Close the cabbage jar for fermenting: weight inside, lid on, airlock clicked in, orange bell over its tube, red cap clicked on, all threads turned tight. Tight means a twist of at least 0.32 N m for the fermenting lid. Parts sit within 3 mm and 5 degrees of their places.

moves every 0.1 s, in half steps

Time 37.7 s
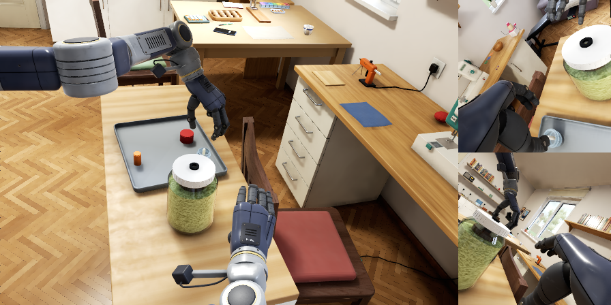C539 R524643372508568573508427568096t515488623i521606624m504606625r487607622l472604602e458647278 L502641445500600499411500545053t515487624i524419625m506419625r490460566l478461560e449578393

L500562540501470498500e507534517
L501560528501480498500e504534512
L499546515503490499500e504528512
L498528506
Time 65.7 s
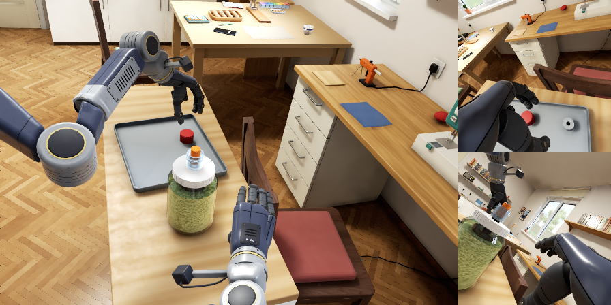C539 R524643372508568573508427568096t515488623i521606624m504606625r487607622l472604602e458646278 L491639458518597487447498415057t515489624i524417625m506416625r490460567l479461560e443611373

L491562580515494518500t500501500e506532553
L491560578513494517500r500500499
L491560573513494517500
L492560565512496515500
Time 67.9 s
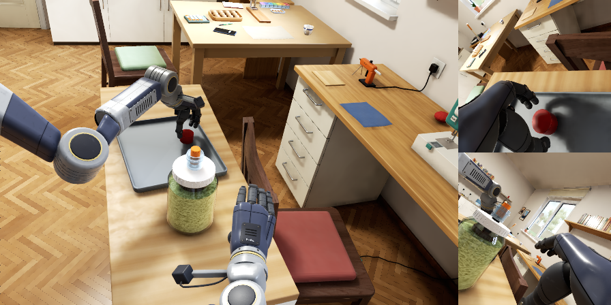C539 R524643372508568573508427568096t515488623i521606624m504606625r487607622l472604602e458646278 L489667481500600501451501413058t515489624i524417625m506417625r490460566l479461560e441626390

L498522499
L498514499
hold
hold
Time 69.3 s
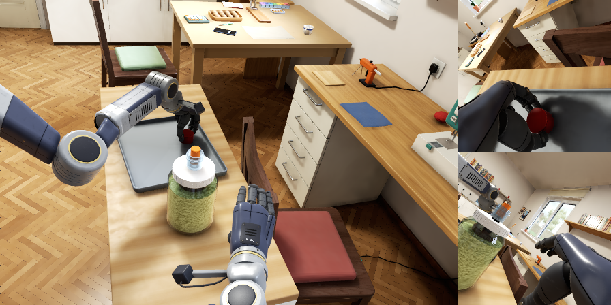C539 R524643372508568573508427568096t515488623i521606624m504606625r487607622l472604602e458646278 L489671481500600501451501413038t515482625i524428626m506428626r490460566l479461560e440627390

Lt500494499i500502499m500502499l500500499
Lt501482496i499507498m500506497r500500498l500500498
Lt502471492i499512497m500510496r500500497l501500497
L496492501t502471492i498514497m500512496r500500497
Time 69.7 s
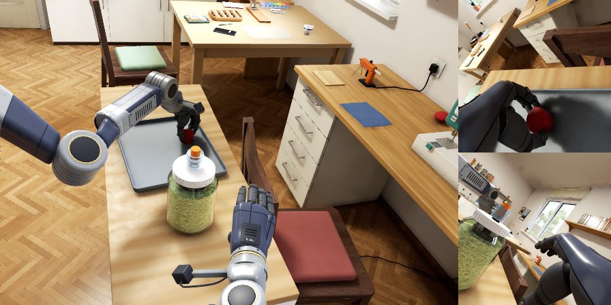C539 R524643372508568573508427568096t515488623i521606624m504606625r487607622l472604602e458646278 L489671481500600501451500413035t515479624i524428625m506429625r490460564l479461558e440627390

L496480501i498515497m500514496r500500497l501499497
L499460497r500500497
L499436496t503472492r500500497l500500498
L499422480499506502500r500500497l500500498e517462489
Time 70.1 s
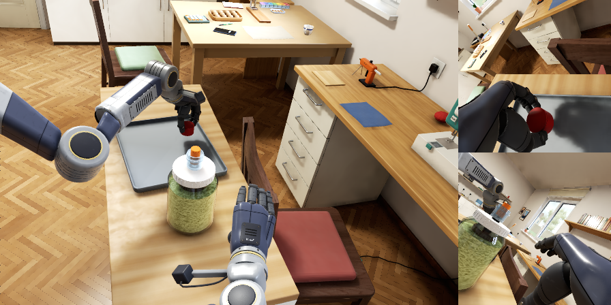C539 R524643372508568573508427568096t515488623i521606624m504606625r487607622l472604602e458646278 L489661480500600501451501413035t515479624i524429625m506429625r490460560l479460555e441624389

L502416458499516502500e513460475
L505420438500524500500r500499497l500499498e508466465
L505424425500528500500
L506428419498530499500
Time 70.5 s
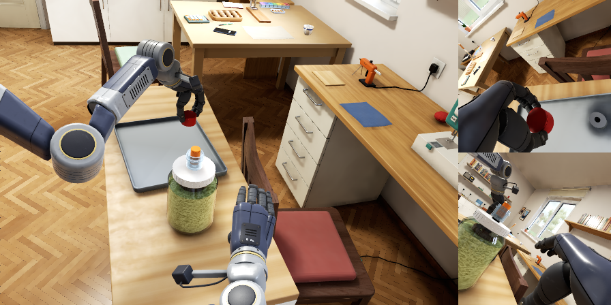C539 R524643372508568573508427568096t515488623i521606624m504606625r487607622l472604602e458646278 L491644466500600501436501423035t515479624i524429625m506429625r490459558l479460553e443617381

L506430417498532499500r499499499l500499498
L508430418500532500500
L508430418500530500500e497464461
L506430417497530501500r500499499e497458461
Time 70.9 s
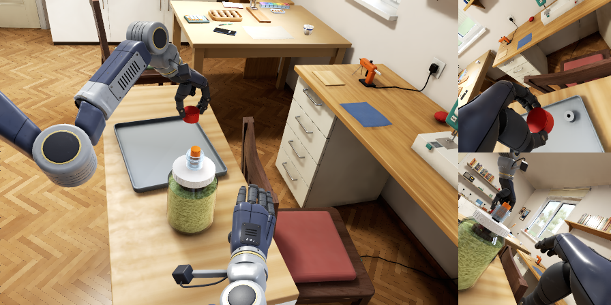C539 R525643372508568573508427568096t515488623i521606624m504606625r487607622l472604602e458646278 L493628448500600501420501440035t515479624i524429625m506429625r490458557l478459551e442611372

L506430417497532501500e497460467
L507434415500534500500e494462468
L508438413500534500500
L507448409498534499500
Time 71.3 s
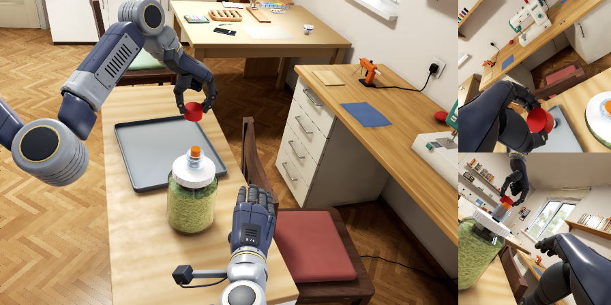C539 R524643372508568573508427568096t515488623i521606624m504606625r487607622l472604602e458646278 L495614429500600501407500463035t515479624i524429625m506429625r490458556l478459551e440603364

L508458405498536499500
L507474403500536500500e479484463
L508488401500538500500e474488459
L506506417497532501500
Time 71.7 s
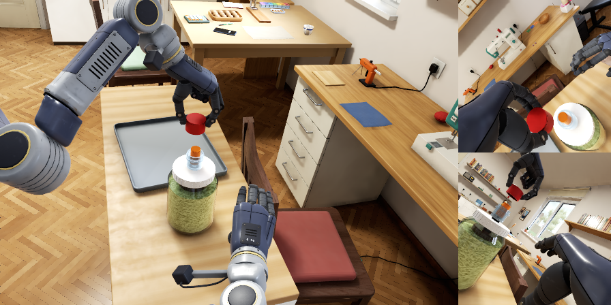C539 R525643372508568573508427568096t515488623i521606624m504606625r487607622l472604602e458646278 L497610407500600501401500490035t515479624i524429625m506429625r490458556l478459551e436600355

L504524446497522501500
L501530473498512499500
L499524491
L497514501
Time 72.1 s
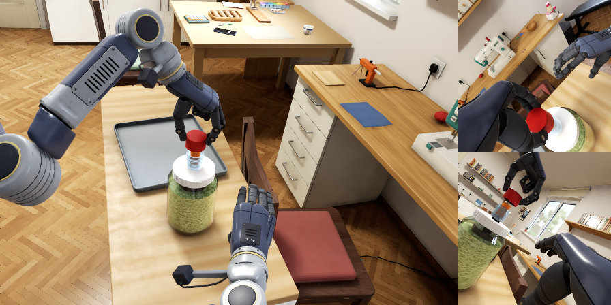C539 R525643372508568573508427568096t515488623i521606624m504606625r487607622l472604602e458646278 L498616401500600500400500497035t515479624i524429625m506429625r490458556l478459551e433603352

hold
hold
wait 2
L497502503499500497500
L497508503
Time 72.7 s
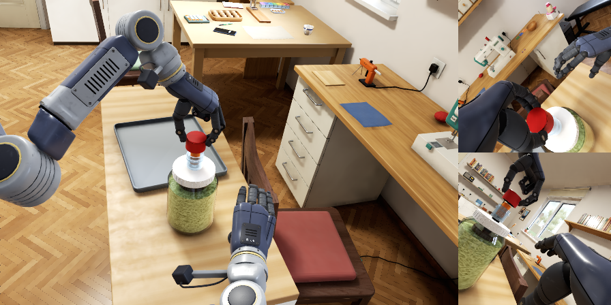C539 R525643372508568573508427568096t515488623i521606624m504606625r487607622l472604602e458646278 L498616402501600499400501497035t515479624i524429625m506429625r490458556l478459551e432604352

L497512503499500497500
L497516503
L497516501
L497512501
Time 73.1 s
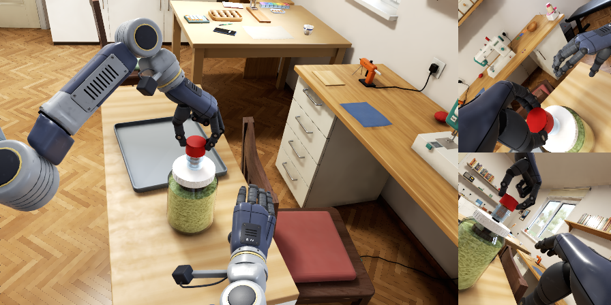C539 R524643372508568573508427568096t515488623i521606624m504606625r487607622l472604602e458646278 L498619402502600499400502497035t515479624i524429625m506429625r490458556l478459551e432606352

L497508501
hold
hold
hold
L496502501t503464487i498519494m499517493r500499500
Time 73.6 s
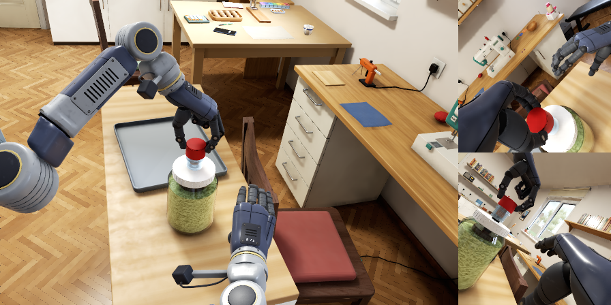C539 R524643372508568573508427568096t515488623i521606624m504606625r487607622l472604602e458646278 L498621402502600499400502497035t515479624i524429625m506429625r490458556l478459551e431607351

L496506501t503462486i498520494m499518493
L497512501
L497516501
L497522503
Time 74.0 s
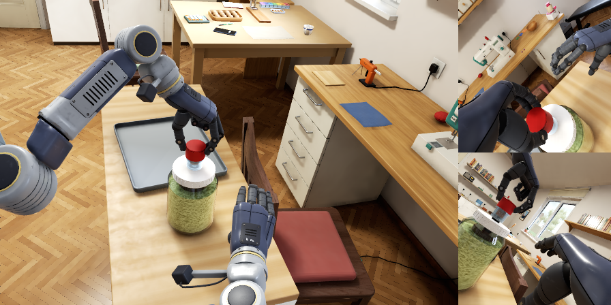C539 R524643372508568573508427568096t515488623i521606624m504606625r487607622l472604602e458646278 L498622402502600499400502497034t515479624i524429625m506429625r490457556l478459551e431608351

L497528503
L499530502
L499532502e495508496
hold
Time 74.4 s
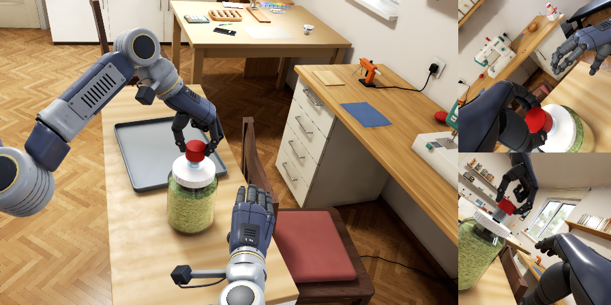C539 R524643372508568573508427568096t515488623i521606624m504606625r487607622l472604602e458646278 L498623402504600499400504497034t514479624i524430625m505430624r490457556l478459551e431608351

L497528503
L497524503
L497518503
L497510503
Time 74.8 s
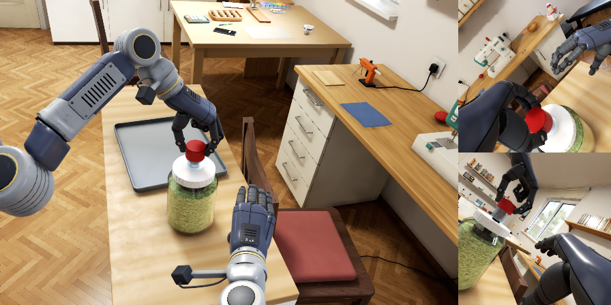C539 R524643372508568573508427568096t515488623i521606624m504606625r487607622l472604602e459646278 L498623402503600499400503497034t514479624i524430625m505430624r490457556l478459551e431608351

L497502503
L495498502t505461486i497518495
L495494502
hold
